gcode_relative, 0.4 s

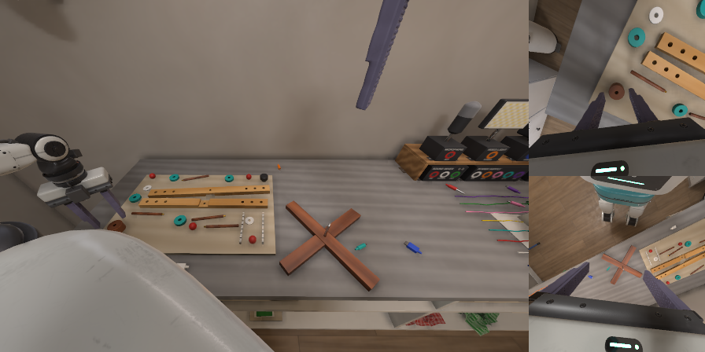R 372 7 474, 0 0 -100, 0 100 0, 128. L 131 644 70, 0 0 -100, 95 -32 0, 56. Base. Head 36 40. Camera 139 49 532, 62 44 -64, 58 -81 0

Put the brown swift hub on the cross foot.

T2 G91 G1 X-1.0 Y-0.3 Z-16.1 A0.0 B0.0 C0.5 S56.4
